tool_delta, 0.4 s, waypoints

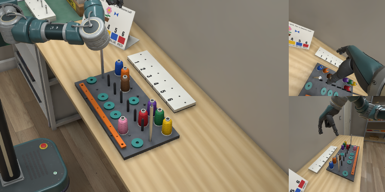R -143 942 1649, 0 100 0, 89 0 45, 96, tips 15 -12 123, 24 105 124, 6 106 125, -10 40 70, -22 39 62. Base. Camera 2140, 2 67 75, 100 -2 0

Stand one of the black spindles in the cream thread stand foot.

R484498510500500509482t500512501i500484501m500487500r500501496l501500497 B500499500
